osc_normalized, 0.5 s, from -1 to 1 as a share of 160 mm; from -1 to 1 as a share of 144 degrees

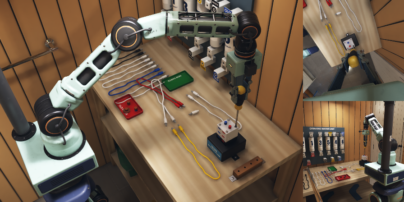R 617 -222 1153, 0 0 -100, 99 -14 0, 28. Base. Camera -26 -881 2037, 30 65 -70, 86 -50 -9

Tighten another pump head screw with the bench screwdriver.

[-0.189, 0.186, 0.128, 0.000, 0.001, 0.087, 1.00, 0.000, 0.000, 0.000]
